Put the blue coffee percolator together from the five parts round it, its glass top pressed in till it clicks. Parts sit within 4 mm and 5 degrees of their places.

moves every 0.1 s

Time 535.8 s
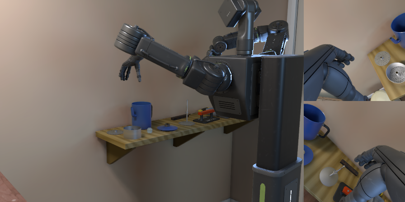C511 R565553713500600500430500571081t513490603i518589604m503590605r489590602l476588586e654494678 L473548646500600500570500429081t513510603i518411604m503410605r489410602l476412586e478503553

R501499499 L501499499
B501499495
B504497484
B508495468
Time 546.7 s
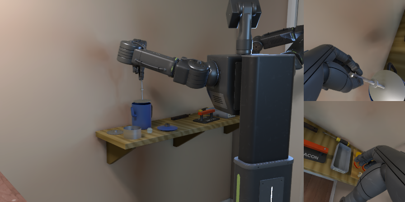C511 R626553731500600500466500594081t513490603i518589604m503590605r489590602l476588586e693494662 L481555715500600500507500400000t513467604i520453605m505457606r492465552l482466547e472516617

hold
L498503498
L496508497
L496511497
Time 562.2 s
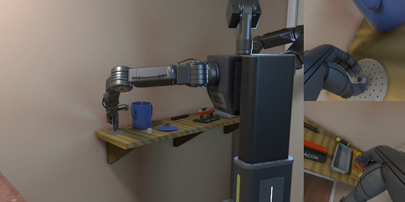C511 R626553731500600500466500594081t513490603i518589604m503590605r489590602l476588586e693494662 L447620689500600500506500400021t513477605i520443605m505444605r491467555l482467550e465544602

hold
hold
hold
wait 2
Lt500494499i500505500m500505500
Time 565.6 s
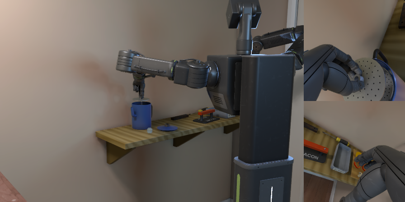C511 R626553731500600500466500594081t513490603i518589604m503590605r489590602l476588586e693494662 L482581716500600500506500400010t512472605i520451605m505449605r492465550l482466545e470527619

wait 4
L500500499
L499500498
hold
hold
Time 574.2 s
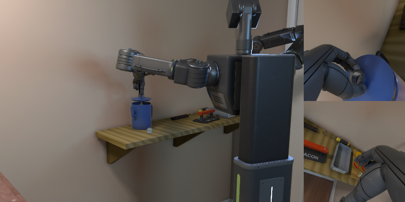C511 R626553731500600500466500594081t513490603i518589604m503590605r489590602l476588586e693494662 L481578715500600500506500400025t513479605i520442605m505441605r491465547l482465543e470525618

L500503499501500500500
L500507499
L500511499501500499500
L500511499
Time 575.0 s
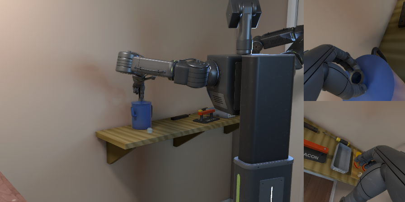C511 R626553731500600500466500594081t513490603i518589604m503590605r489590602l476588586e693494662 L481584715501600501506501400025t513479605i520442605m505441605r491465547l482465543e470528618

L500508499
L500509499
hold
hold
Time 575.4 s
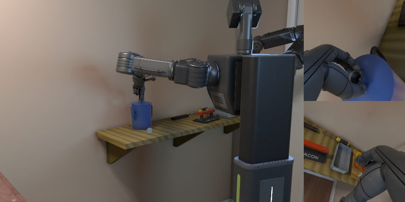C511 R627553731500600500466500594081t513490603i518589604m503590605r489590602l476588586e693494662 L481585715501600501506501400025t513479605i520442605m505441605r491465547l482465543e470529619

L500502499
L500499499
L500498499
hold
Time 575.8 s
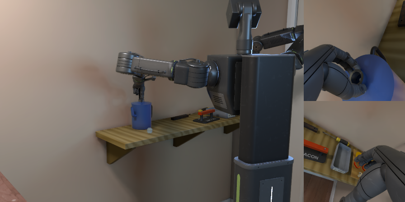C511 R626553731500600500466500594081t513490603i518589604m503590605r489590602l476588586e693494663 L481585716501600501506501400025t513479605i520442605m505441605r491465547l482465543e470528619

hold
L500500499t501491498i499504499m500504499r500499500
Lt500497500i500502500m500502500
Lt500501500i500499500m500499500r500501500
L500499499t500501500i500499500r500501500
L500495498t500502500i500498500m500498500
L502489498t500502500i500497500m500497500
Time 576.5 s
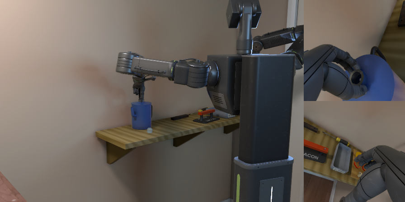C511 R626553731500600500466500594081t513490603i518589604m503590605r489590602l476588586e693494662 L481585716501600501507501400029t513481605i520440605m505439605r492465547l482465543e470528619

L506480497t500505500i500495500m500495500r500500501l500500501
L512474494m500497500l500502502e501486497
L518475480m500499500r500501505l500501504
L523482465r500501504l500501503
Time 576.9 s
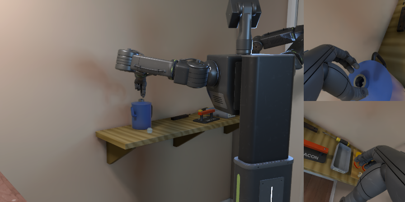C511 R626553731500600500466500594081t513490603i518589604m503590605r489590602l476588586e693494662 L485577713501600501507501400037t513486605i520436605m505435605r492466549l482467545e470525616

L521493450
L517505444r500500502l500500503
L512523448
L509539457r500500502l500500501
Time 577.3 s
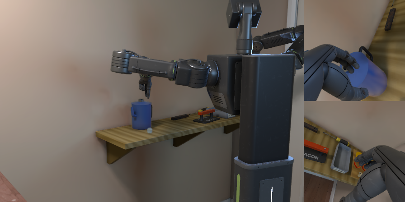C511 R626552731500600500466500594081t513490603i518589604m503590605r489590602l476588586e693494662 L491578696500600502507502400038t513486605i520436605m505436605r492466553l482467548e466527601

L507553469r500500502l501500501
L505558479499500500500e498516493
L504558487r500500502
L503554492r500500501l500500501
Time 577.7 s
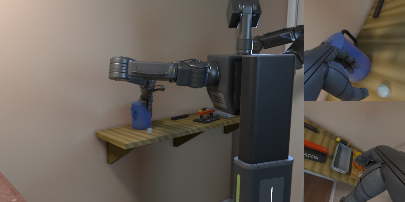C511 R626553731500600500466500594081t513490603i518589604m503590605r489590602l476588586e693494663 L493597687500600501507501400038t513486605i520436605m505436605r492466555l482467549e465533597

L502545495
L501534497
L501520498
hold
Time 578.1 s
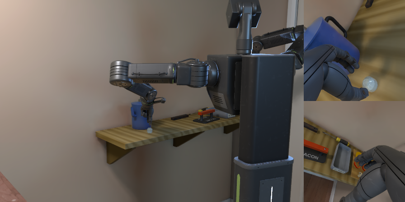C511 R626553731500600500466500594081t513490603i518589604m503590605r489590602l476588586e693494662 L493611686500600500507500400038t513486605i520436605m505436605r492466555l482467550e465538600

hold
hold
L500506499
L500513499
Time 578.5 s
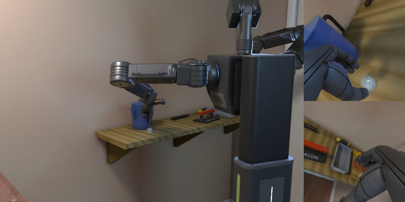C511 R626553731500600500466500594081t513490603i518589604m503590605r489590602l476588586e693494662 L493612686500600501507500400038t513486605i520436605m505436605r492466555l482467550e465538600

L500518499
L500519499
L500516499
L500512499
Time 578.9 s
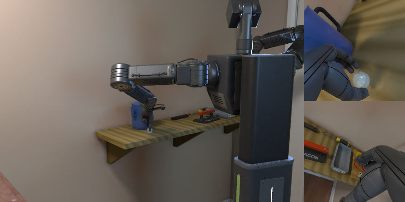C511 R626553731500600500466500594081t513490603i518589604m503590605r489590602l476588586e693494662 L493619686500600500507500400038t513486605i520436605m505436605r492466555l482467550e465541602

L501507499
hold
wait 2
Lt500496500i500503500m500503500
Lt500494500i500505500m500505500
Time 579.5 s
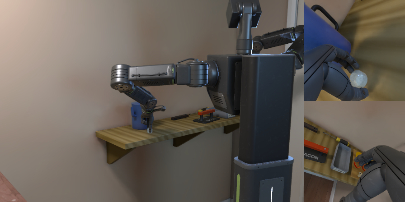C511 R626553731500600500466500594081t513490603i518589604m503590605r489590602l476588586e693494662 L493620686500600500507500400037t513486605i520436605m505436605r492466555l482467550e465542602

Li500505500m500505500
Lt500494500i500506500m500505500
Lt500495500i500505500m500505500
Lt500495500i500506500m500505500
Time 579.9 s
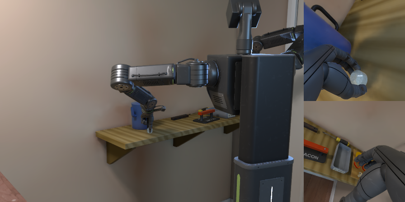C511 R626553731500600500466500594081t513490603i518589604m503590605r489590602l476588586e693494662 L493620686500600500507500400025t513480605i520443606m505442605r492466555l482467550e465542602

Lt500497499i500501500m500501500
Lt500492498i499503499m500502499r500500499l500500499
Lt501487496i499504498m500504498r500500497l500500498
Lt501486496i499506498m500506497l501500498
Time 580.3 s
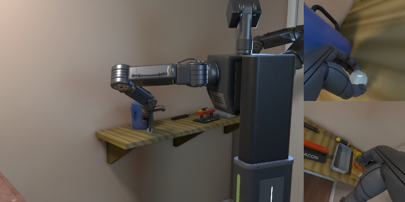C511 R626553731500600500466500594081t513490603i518589604m503590605r489590602l476588586e693494662 L493620686500600500507500400023t513479605i520443605m505442605r492466554l482467549e465542602

L500498499i499507498m500507497l501500498
L500493499m500507498r500500498l501500498
L500485500r500500498e500492501
L500475501r500500498l500500498e499486499
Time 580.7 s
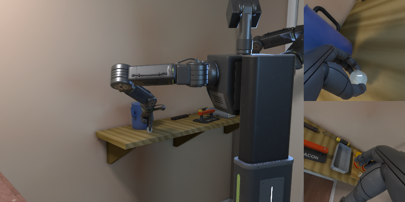C511 R626553731500600500466500594081t513490603i518589604m503590605r489590602l476588586e693494662 L493618686500600500507500400022t513478604i520443605m505442605r492467552l483467547e465541602

L500465503e499485495
L499454504r500500498l500500498e500482493
L498447505
L497443506
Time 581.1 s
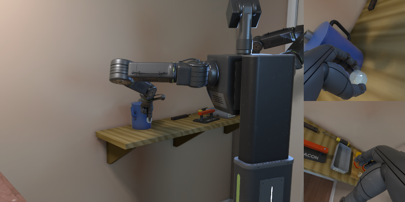C511 R626553731500600500466500594081t513490603i518589604m503590605r489590602l476588586e693494662 L492604688500600501507501400022t513478604i520443605m505443605r492467549l482467545e465534599

L497442508r500499498l500499499
L495443513
L492447519
L488456530
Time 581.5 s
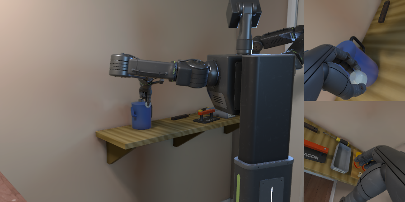C511 R626553731500600500466500594081t513490603i518589604m503590605r489590602l476588586e693494662 L490584692500600501507501400022t513478604i520443605m505443605r492466548l482466544e465529599

L485467539r499499499l500499499e508482533
L483481544
L483492543500500501500
L485500537
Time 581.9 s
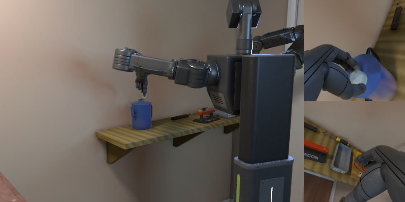C511 R626553731500600500466500594081t513490603i518589604m503590605r489590602l476588586e693494662 L485575707500600500506500400022t513478604i520443605m505443605r491465547l482465543e468524611

L489504528
L492504518
L495503509
L498501503
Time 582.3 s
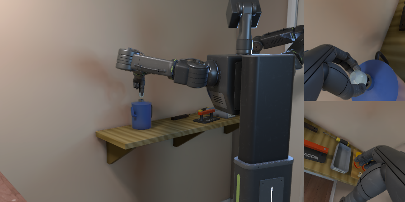C511 R626553731500600500466500594081t513490603i518589604m503590605r489590602l476588586e693494662 L481577715500600500506500400022t513478604i520443605m505443605r491465547l482465543e470524618

hold
hold
L501504499502500501500
L501508499503500502500
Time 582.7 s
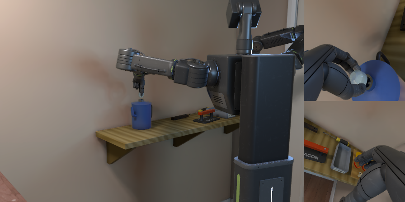C511 R626553731500600500466500594081t513490603i518589604m503590605r489590602l476588586e693494662 L481577716499600500507500400022t513478604i520443605m505443605r491465547l482465543e470525618

L500509498
L500508498
L500507499
L501506499
